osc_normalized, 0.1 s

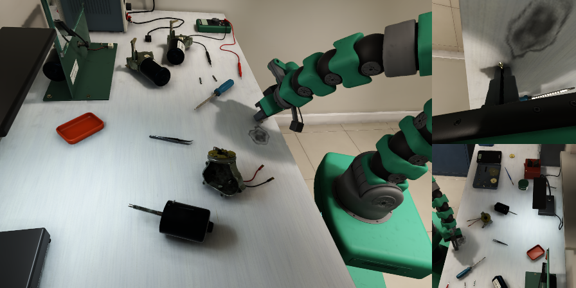R 393 -96 811, 34 -36 -87, 71 70 -1, 3. Camera 484 557 1317, 3 -71 -71, -98 -15 11

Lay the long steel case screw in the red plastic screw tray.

[0.039, 0.008, 0.056, 0.000, -0.001, 0.027, 0.99]
